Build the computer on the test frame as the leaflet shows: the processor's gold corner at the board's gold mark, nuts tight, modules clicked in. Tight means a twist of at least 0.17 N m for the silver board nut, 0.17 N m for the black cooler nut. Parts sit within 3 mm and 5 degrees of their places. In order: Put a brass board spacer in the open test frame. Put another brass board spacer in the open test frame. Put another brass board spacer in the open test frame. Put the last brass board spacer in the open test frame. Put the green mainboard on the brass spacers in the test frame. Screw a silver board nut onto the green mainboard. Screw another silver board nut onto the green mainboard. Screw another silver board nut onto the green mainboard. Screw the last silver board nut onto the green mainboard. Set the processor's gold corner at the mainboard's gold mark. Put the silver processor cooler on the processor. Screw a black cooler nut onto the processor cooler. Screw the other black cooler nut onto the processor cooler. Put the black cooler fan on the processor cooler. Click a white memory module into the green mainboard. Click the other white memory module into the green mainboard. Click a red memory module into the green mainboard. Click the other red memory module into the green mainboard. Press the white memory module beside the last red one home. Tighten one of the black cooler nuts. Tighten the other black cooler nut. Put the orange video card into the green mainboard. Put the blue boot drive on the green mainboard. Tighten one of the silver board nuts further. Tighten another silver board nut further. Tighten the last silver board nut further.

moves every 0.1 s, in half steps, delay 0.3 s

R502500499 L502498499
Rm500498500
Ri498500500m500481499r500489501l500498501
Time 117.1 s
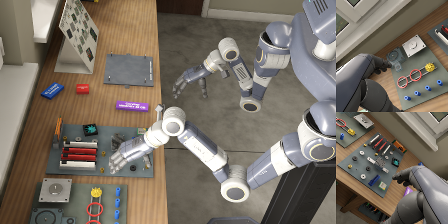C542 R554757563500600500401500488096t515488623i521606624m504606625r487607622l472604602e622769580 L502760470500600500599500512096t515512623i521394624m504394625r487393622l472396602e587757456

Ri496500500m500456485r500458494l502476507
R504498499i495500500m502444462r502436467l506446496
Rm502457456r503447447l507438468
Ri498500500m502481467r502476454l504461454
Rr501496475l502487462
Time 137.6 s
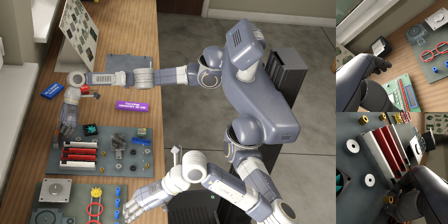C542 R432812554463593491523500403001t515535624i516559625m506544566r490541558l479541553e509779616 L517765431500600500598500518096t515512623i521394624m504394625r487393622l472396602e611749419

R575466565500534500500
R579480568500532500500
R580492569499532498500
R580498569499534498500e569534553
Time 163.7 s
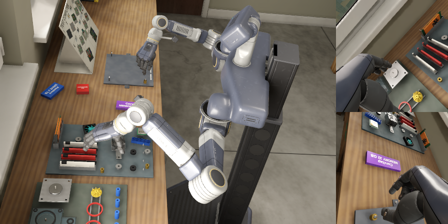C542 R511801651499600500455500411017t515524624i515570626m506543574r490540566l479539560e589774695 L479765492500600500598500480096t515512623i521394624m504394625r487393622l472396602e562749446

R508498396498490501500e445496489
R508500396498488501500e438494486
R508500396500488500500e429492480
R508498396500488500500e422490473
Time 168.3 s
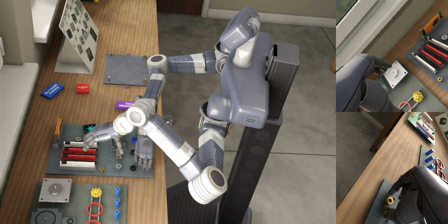C542 R518821524500600500504500400011t515529624i515566626m506543574r490540566l479539560e523773627 L479765492500600500598500480096t515512623i521394624m504394625r487393622l472396602e562748446

Rt500504500
Rt500502499i500498499
Rt500506498i500495497m500500499r500500499l500500499
Rt501510497i501490496m500500497r500500497l500500497
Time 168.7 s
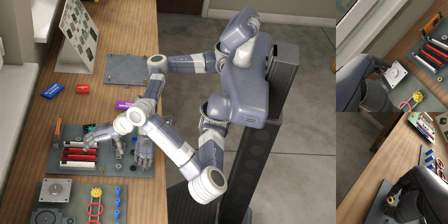C542 R518821524500600500504500400004t515532625i516559626m506543574r490540566l479539560e523773627 L479765492500600500598500480096t515512623i521394624m504394625r487393622l472396602e562748446

Rt501511496i502489496l501500497
Rt501511497m500500497r500500497
Rm500500497r500500497l501501497
Rm500500497
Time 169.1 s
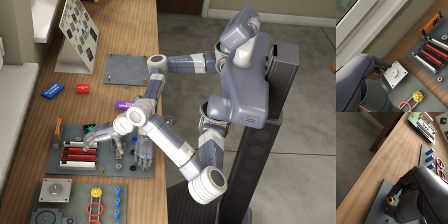C542 R518821524500600500504500400002t515533624i516558625m506543572r490540564l479539557e523773627 L479765492500600500598500480096t515512623i521394624m504394625r487393622l472396602e562748446

Rm500500497r500500497
R502492503m500500497r500500497l500500498
R501466504500502500500
R498438508500504500500m500500497r500501497l500500498e492464506
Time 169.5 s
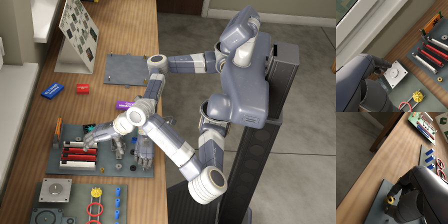C542 R518821524500600500504500400002t516533624i516558625m506543568r490540561l479540555e523773627 L479765492500600500598500480096t515512623i521394624m504394625r487393622l472396602e562748446

R493422526500508500500e492458524
R485418549500510500500e496460541
R476434572500510500500m500501498r500501499l500501499e503470558
R469454586500512500500e511480574
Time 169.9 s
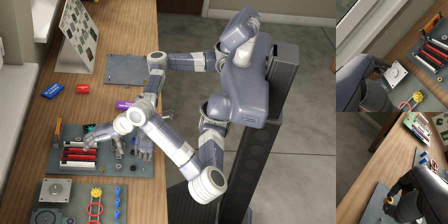C542 R517810527500600500500500400002t516533624i516558625m506544565r490540558l479540552e522767630 L479765492500600500598500480096t515512623i521394624m504394625r487393622l472396602e562748446

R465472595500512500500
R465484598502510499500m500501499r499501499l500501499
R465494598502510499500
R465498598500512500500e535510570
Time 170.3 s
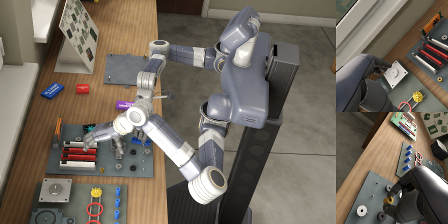C542 R510799545499600500491500400003t516533624i516558625m506545563r490541557l478541551e525762646 L479765492500600500598500480096t515512623i521394624m504394625r487393622l472396602e562748446

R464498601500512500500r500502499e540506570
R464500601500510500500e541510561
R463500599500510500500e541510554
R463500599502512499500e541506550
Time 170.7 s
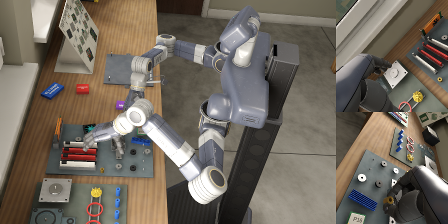C542 R501798567500600500483500401003t516533624i516558625m506545563r490542556l478542551e533765662 L479765492500600500598500480096t515512623i521394624m504394625r487393622l472396602e562749446

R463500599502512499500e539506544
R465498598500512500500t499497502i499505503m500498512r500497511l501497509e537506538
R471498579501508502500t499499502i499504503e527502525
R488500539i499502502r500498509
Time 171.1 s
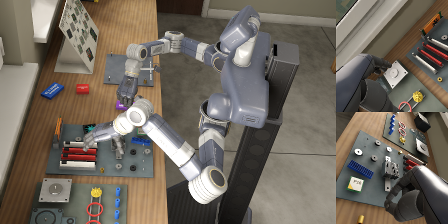C542 R493798589500600500474500403000t516540622i517551623m506545563r490543556l478542551e542767674 L479765492500600500598500480096t515512623i521394624m504394625r487393622l472396602e562749446

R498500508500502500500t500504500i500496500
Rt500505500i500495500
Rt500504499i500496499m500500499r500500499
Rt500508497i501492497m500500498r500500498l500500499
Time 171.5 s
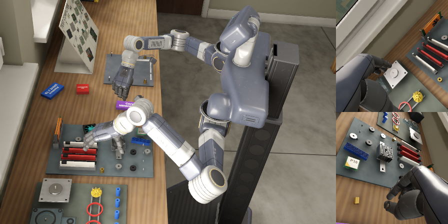C542 R489798600500600500470500404000t515539624i516554626m506543574r490540566l479539559e546767678 L479765492500600500598500480096t515512623i521394624m504394625r487393622l472396602e562749446

R507504500505508504500t501504498i501496498
R512510497512520511500t500495500i499505500m500500499r500500499
R516514494517526515500t500486500i499514500m500500501r500500501l500500501
R516514494517528515500t500485500i499515500r500500502
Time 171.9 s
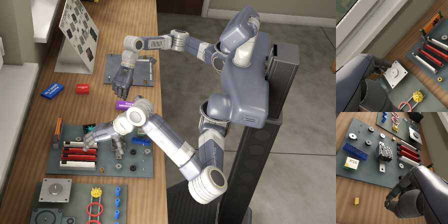C542 R489799600499600501468501405000t515541624i517552625m506543573r490540565l479539559e547767678 L479765492500600500598500480096t515512623i521394624m504394625r487393622l472396602e562749446

R514514493514528514500i499512500
R514514493516528516500e491472497
R514514493517528515500e481472486
R514514493516528513500e476476482
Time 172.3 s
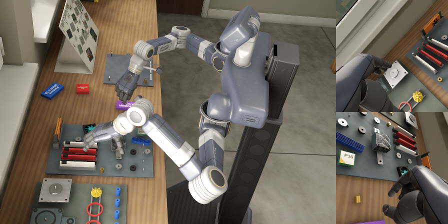C542 R491802599490598515448508415012t515527624i516566625m507543574r490540566l478539560e547763680 L479765492500600500598500480096t515512623i521394624m504394625r487393622l472396602e562749446

R514516493516528513500
R513516494517528515500
R513514494517528515500
R513514494516528516500
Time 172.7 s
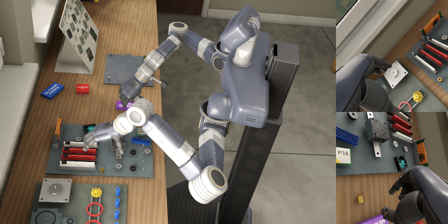C542 R494805597484594531430511429015t515526624i515568625m507543574r490540566l478539560e542757676 L479765492500600500598500480096t515512623i521394624m504394625r487393622l472396602e562749446

R513514494516528516500
R513516494517528515500
R511516495516528513500
R511516495516528513500
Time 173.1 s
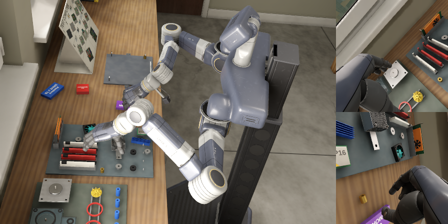C542 R496808596481587546416510447015t515525624i515568625m507543574r490540566l478539560e534756665 L479765492500600500598500480096t515512623i521394624m504394625r487393622l472396602e562749446

R508518494517528515500e468508427
R507518496517526515500e474510428
R507522496516522513500e479504440
R506526498512518511500e484492443
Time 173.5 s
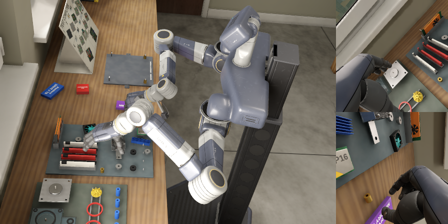C542 R498812596484578560405505468015t515525624i515568625m507543574r490540566l478539560e526758650 L479765492500600500598500480096t515512623i521394624m504394625r487393622l472396602e562748446

R503518501507512507500e490490463
hold
hold
hold
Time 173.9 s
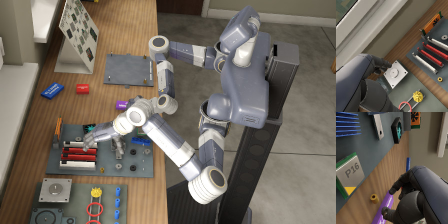C542 R499817595486571570402499482015t515525624i515568625m507543574r490540566l478539560e522757639 L479765492500600500598500480096t515512623i521394624m504394625r487393622l472396602e562749446

R504510502499500498500
R504518502
R502522503
R501524502
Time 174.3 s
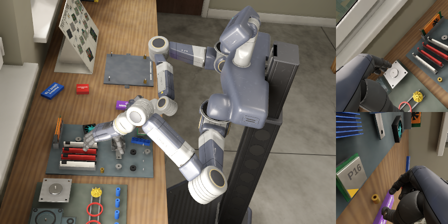C542 R499818595487571569402500482015t515525624i515568625m507543574r490540566l478539560e522758639 L479765492500600500598500480096t515512623i521394624m504394625r487393622l472396602e562749446

R503520501
R503516501
hold
hold
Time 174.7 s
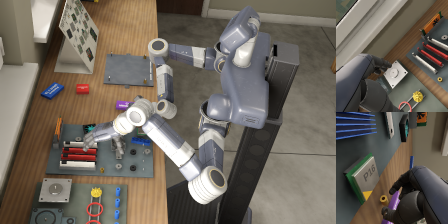C542 R499823595487571569402500482015t515525624i515568625m507543574r490540566l478539560e522761638 L479765492500600500598500480096t515512623i521394624m504394625r487393622l472396602e562749446

hold
Rt500504500i500496500
hold
Ri500496500
Rt500503500i500495500
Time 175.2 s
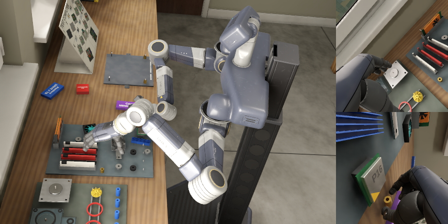C542 R499824595487571569402500482015t515526624i515568625m507543574r490540566l478539560e523762638 L479765492500600500598500480096t515512623i521394624m504394625r487393622l472396602e562749446

Rt500503500
Ri501495500
Rt500503500i501495500
Rt500503500i501495500
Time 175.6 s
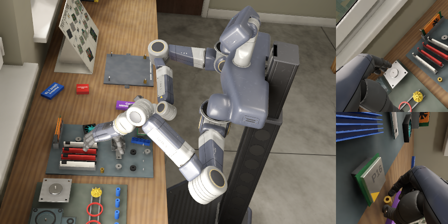C542 R499824595487571569402500482007t515531624i515562625m507543574r490540566l478539560e523761638 L479765492500600500598500480096t515512623i521394624m504394625r487393622l472396602e562749446

Ri500495500
Rt500501500i500497499
Rt500505498i501493497m500500499r500500498l501501499
Rt500507498i501492497m500500497r500500497l501500497
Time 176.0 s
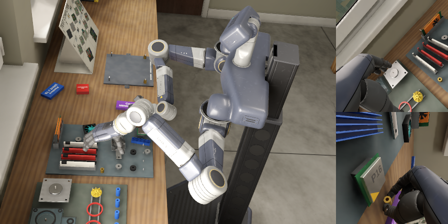C542 R499824595487571569402500482004t515532624i516559626m507543574r490540566l478539560e523761638 L479765492500600500598500480096t515512623i521394624m504394625r487393622l472396602e562749446

Rt500505499i500496499
Ri500497499m500500497r500500497l500500497
Rm500500497r500500497l500500498
Rm500500497l500501498
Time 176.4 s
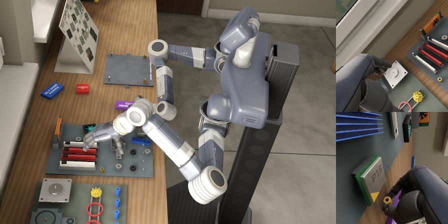C542 R499824595487571569402500482003t515532624i516557625m507544572r490540564l479539557e523761638 L479765492500600500598500480096t515512623i521394624m504394625r487393622l472396602e562749446

hold
Rm500500498r500501498l500501499
hold
hold
hold
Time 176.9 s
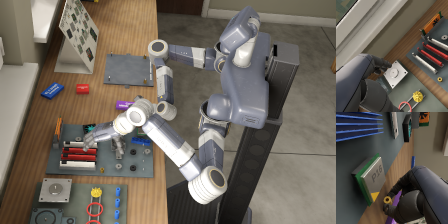C542 R499824595487571569402500482003t515532624i516558625m507544567r490541560l478540554e523761638 L479765492500600500598500480096t515512623i521394624m504394625r487393622l472396602e562749446

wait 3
R502470503494500499500
R501440504486500497500e505466533
R498426511476502497500e512460554
R493422519469502494500e523468574
R488424529467500493500t501504499i501497499e534474590
R485430539467500493500e545480593 Le500500500
